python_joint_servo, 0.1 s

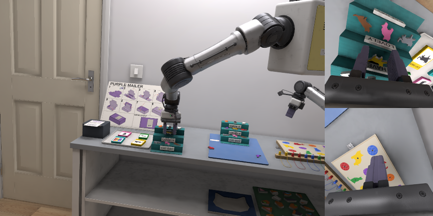R joints -18 15 14 129 29 -100 -30, 307 -327 936, 23 15 -96, 53 -85 -1, 0. L joints 34 56 -65 90 59 -69 12, 435 392 850, -3 2 -100, 37 93 1, 37. Torso joints 575. Base. Camera -807 1117 1250, 86 -47 -19, -46 -88 7
right.servo_j([-0.316, 0.257, 0.240, 2.258, 0.498, -1.742, -0.527])
right.gripper.move(0.000)
left.servo_j([0.589, 0.972, -1.140, 1.568, 1.035, -1.204, 0.210])
left.gripper.move(0.037)
torso.move(0.575)
base.move(0.000, 0.000, 0.000)

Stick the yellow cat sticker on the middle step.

right.gripper.move(0.001)
left.servo_j([0.586, 0.952, -1.143, 1.537, 1.027, -1.192, 0.203])
left.gripper.move(0.036)
